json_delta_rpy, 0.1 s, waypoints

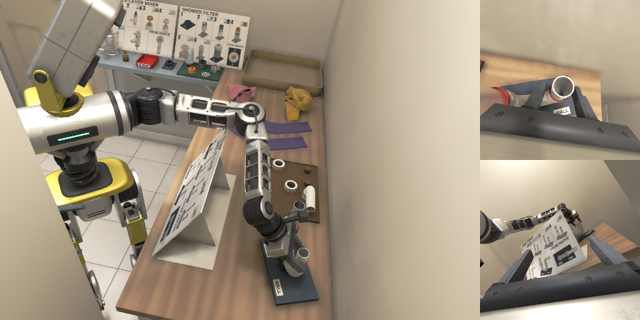R 216 -59 136, 46 85 26, 85 -34 -41, 110. L 576 443 137, 46 49 -74, 73 -68 0, 50. Base. Camera 878 -15 923, -61 43 -67, 50 86 10

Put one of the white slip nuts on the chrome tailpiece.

{"right": {"position": {"x": 0.1, "y": -0.9, "z": 0.2}, "rotation": {"roll": -0.1, "pitch": 0.0, "yaw": 0.3}}, "left": {"position": {"x": -12.6, "y": -13.4, "z": 28.3}, "rotation": {"roll": -0.1, "pitch": 0.0, "yaw": 0.9}}}
